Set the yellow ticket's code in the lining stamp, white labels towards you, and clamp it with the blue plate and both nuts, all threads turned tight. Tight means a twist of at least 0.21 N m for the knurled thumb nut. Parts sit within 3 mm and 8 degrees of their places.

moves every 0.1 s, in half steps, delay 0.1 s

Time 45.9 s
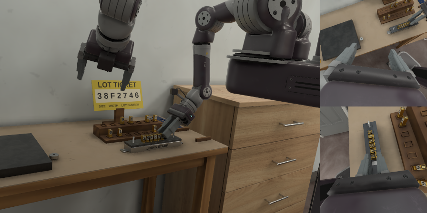C512 R509578505440569460444499583022e545469529 L468522425477573564597518514094e508416393

R505458515
R507466538
R511482566499498498500
R513494588
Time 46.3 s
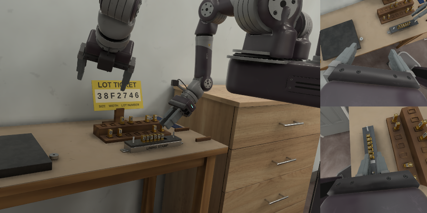C512 R510570511441570460444499583022e547461531 L468522425477573564597518514094e508416393

R515498600500500500500
R513502600
R506508596
R498512578
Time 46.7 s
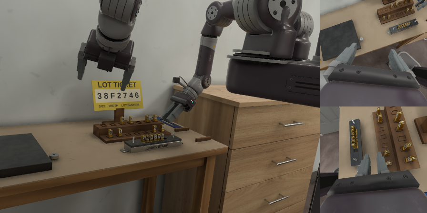C512 R513570533441570460443500582022e556462543 L469522425477573564597518514094e508416393

R492516550
R490512524
R494504508
hold
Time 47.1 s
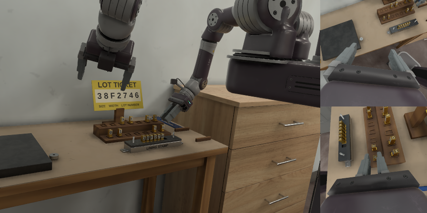C512 R511573542441570459443500582022e559467547 L468522425477574564597518514094e508416393

hold
hold
R500508500
R498516501
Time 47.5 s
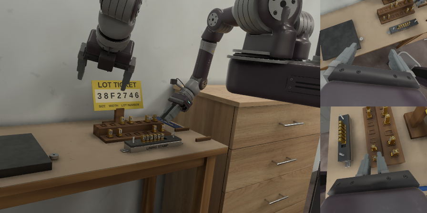C512 R511573542441570460443499582022e559467547 L469522425477573564597518514094e508416393

R498522501502500499500
R499524498
R499520498
R502516499
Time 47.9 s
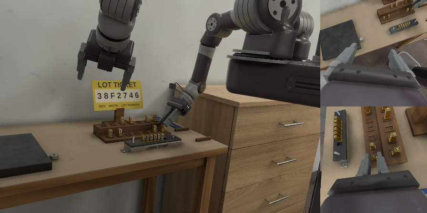C512 R510579542441570460443499582022e558472547 L468522425477573564597518514094e508416393

hold
hold
R500498500500500500478
hold
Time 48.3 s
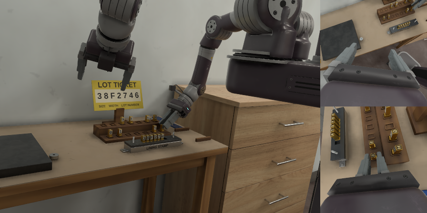C512 R510580543441570460443499582022e558474547 L469522425477573564597518514094e508416393

hold
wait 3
R501484498
R503470495
R507458481
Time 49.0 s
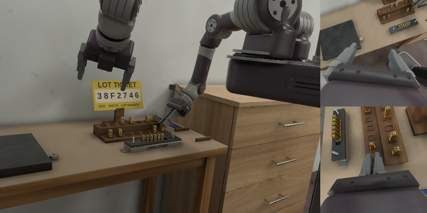C512 R510578542441571460443499582012e558473547 L468522425477574564597518514094e508416393

R511454461
R511458432
R507470410
R496482401
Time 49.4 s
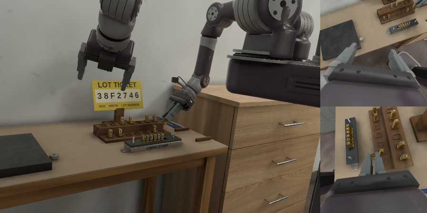C512 R512570532441571461444499583012e557463544 L469522425477573564597518514094e508416393

R491494400
R498506409
R509514426
R514520456
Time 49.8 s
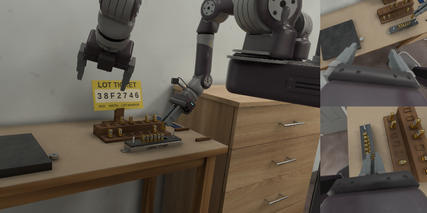C512 R511570512441571461443499582012e550459533 L468522425477573564597518514094e508416393

R512524478
R507516494
R502508499
hold
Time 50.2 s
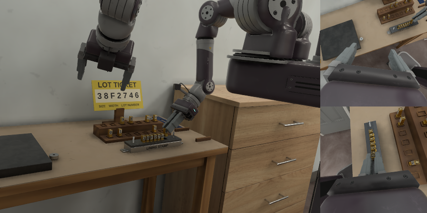C512 R513574507441571460443499582012e548464531 L468522425477573564597518514094e508416393

hold
hold
R502502501
R503506503
R502510501
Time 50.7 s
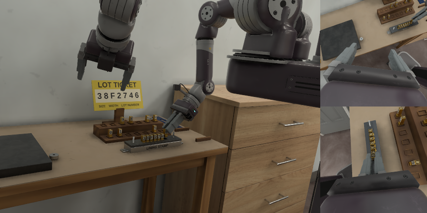C512 R513575507441571460443499582012e548465531 L468522425477573564597518514094e508416393

R502512499
R502514499
R502512501
R502506501
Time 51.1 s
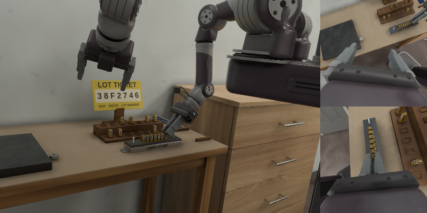C512 R513578508441571460443499582012e548468531 L468522425477573564597518514094e508416393

hold
R502500499
hold
R502500499500500500510
hold
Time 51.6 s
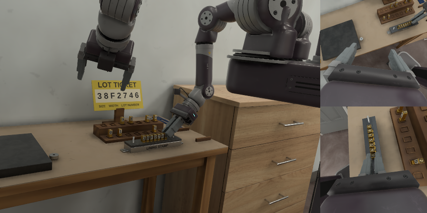C512 R513579508441570460443499582012e548469531 L468522425477573564597518514094e508416393

hold
hold
R502496499
R502482499
R502466501
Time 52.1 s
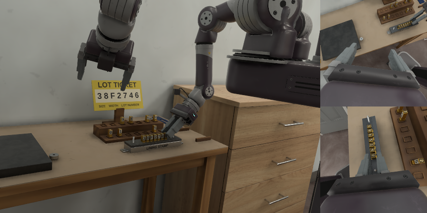C512 R513579508441571460443499582022e548469531 L468522425477573564597518514094e508416393

R503452516508496500500
R504450534519488501536
R506468569537476499500
R507490602554466499500
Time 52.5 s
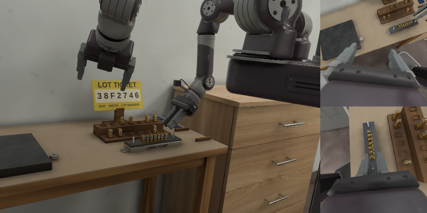C512 R513570511443573463440493580033e550458531 L468522425477573564597518514094e508416393

R508502625561456494500
R510506631561448488500
R510506633558442485500
R511506628551440481500
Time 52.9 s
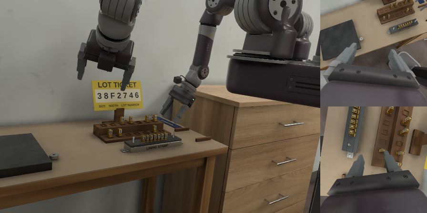C512 R514569536455587481418468549058e554452535 L468522425477573564597518514094e508416393

R509504622541440477500
R509504614533440478500
R510504612526438476500
R512504619523430472500
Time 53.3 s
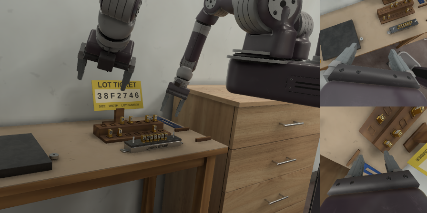C512 R516570562474596493404474498058e553453542 L468522425477573564597518514094e508416393

R518508616520432469500
R515514594515444473500
R511522564509462483500
R507530529505482490500
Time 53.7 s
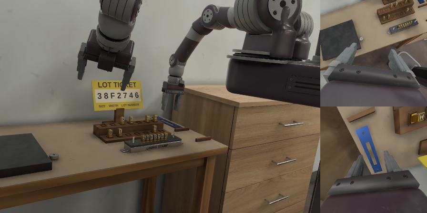C512 R518572585496600498413495450058e553467546 L469522425477573564597518514094e508416393

R505528509
hold
R502502499
hold
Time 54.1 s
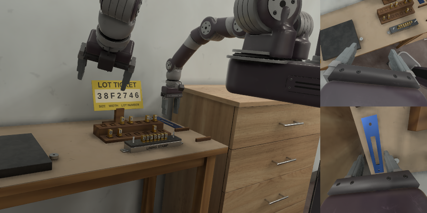C512 R519577589500600500417500444058e553476547 L469522425477573564597518514094e508416393

hold
R496516501
R492532502501498502500
R490542503
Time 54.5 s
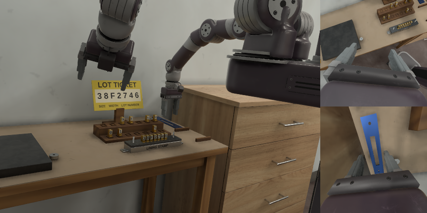C512 R518580589500600500417500443058e553478547 L469522425477573564597518514094e508416393

R490542503
R494534502
R499522498
R501510498
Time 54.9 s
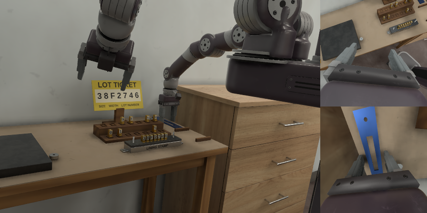C512 R516588590500600500418500443058e554492545 L468522425477574564597518514094e508416393

hold
hold
R502498499500500500460
R502498499500500500460
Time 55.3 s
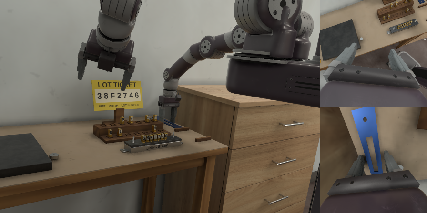C512 R516589589499600500418500443058e554494544 L469522425477573564597518514094e508416393

R502498499500500500460
R502498499500500500490
R502498499500500500490
R501498498500500500490
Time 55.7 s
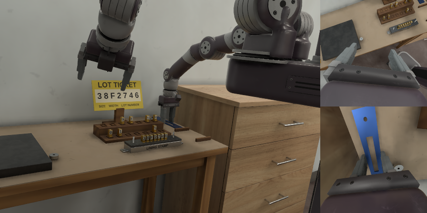C512 R516589590499600500418500443041e554495544 L468522425477573564597518514094e508416393

hold
hold
hold
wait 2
R504480499
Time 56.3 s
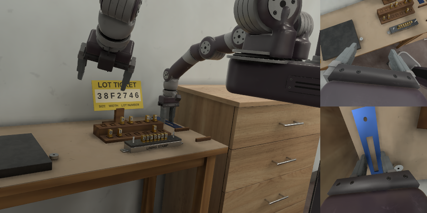C512 R516589590499600500418500443041e554495544 L468522425477573564597518514094e508416393

R504458499
R502422499
R501396496
R499382484500494500500
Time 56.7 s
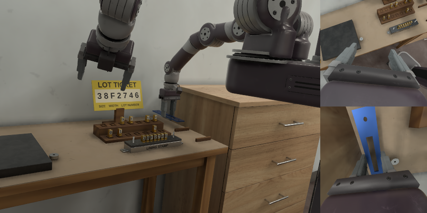C512 R516578590499600501418500443041e552482546 L468522425477574564597518514094e508416393

R498382465499486498500
R493402433498472499500
R486426404498458499500
R483442386498448499500
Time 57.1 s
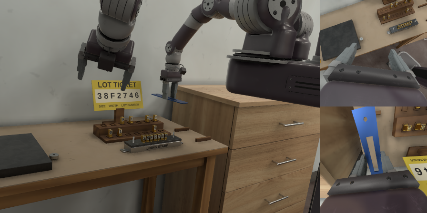C512 R515556580499600501428500431041e551454542 L469522425477573564597518514094e508416393

R483452380498444499500
R482464376498442499500
R481474372498438499500
R481490372498436499500
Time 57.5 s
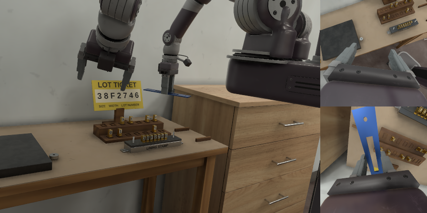C512 R511547554500600501462501407041e547437529 L468522425477573564597518514094e508416393

R481504374498436501500
R482518376498434501500
R482528376498432501500
R483538378498434501500
